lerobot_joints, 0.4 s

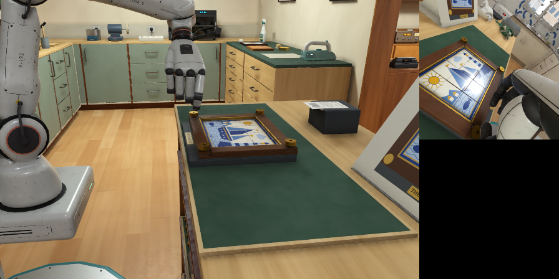R joints -28 5 100 -70 114 82, 507 97 80, 0 1 -100, 4 -100 -1, 22, tips 23 36 155, 24 97 157, 9 62 105, -14 57 93, -31 56 84. Torso joints 330. Base. Camera 427 -855 346, 12 93 -36, 99 -13 1
{"j1.pos": -28.2, "j2.pos": 5.1, "j3.pos": 99.6, "j4.pos": -69.6, "j5.pos": 113.6, "j6.pos": 82.0, "grip.pos": 16, "thumb_x.pos": 23.3, "thumb_y.pos": 36.4, "thumb_z.pos": 154.9, "index_x.pos": 23.6, "index_y.pos": 97.1, "index_z.pos": 157.0, "middle_x.pos": 9.3, "middle_y.pos": 62.2, "middle_z.pos": 104.9, "ring_x.pos": -13.7, "ring_y.pos": 56.8, "ring_z.pos": 93.3, "little_x.pos": -30.5, "little_y.pos": 55.9, "little_z.pos": 84.1, "t1.pos": 330.0, "forward.pos": 0.0, "left.pos": 0.0, "turn_left.pos": 0.0}

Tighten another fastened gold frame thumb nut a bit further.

{"j1.pos": -22.7, "j2.pos": -9.8, "j3.pos": 114.5, "j4.pos": -62.8, "j5.pos": 85.1, "j6.pos": 66.3, "grip.pos": 16, "thumb_x.pos": 22.8, "thumb_y.pos": 36.4, "thumb_z.pos": 154.4, "index_x.pos": 23.5, "index_y.pos": 97.3, "index_z.pos": 157.3, "middle_x.pos": 9.3, "middle_y.pos": 62.0, "middle_z.pos": 104.3, "ring_x.pos": -13.7, "ring_y.pos": 57.0, "ring_z.pos": 92.9, "little_x.pos": -30.0, "little_y.pos": 56.0, "little_z.pos": 83.8, "t1.pos": 329.9, "forward.pos": -0.1, "left.pos": 0.0, "turn_left.pos": 0.0}
